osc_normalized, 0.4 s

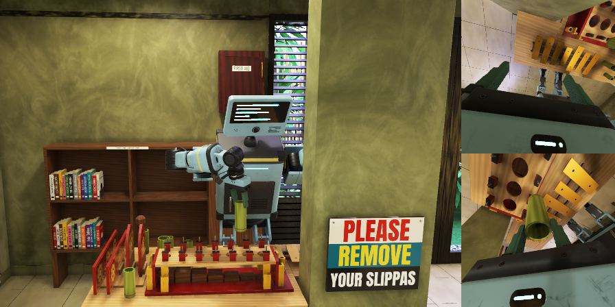R 527 -88 1055, -14 16 -98, -76 -65 0, 48. L 430 266 1233, 0 0 -100, 0 -100 0, 110. Base. Camera 2142 -248 1538, -98 7 -17, 7 100 1

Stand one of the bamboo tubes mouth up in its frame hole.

[0.403, 0.138, -0.131, -0.006, 0.009, -0.258, 0.33, 0.000, 0.000, 0.000, 0.000, 0.000, 0.000, -1.00, 0.000, 0.000, 0.000]
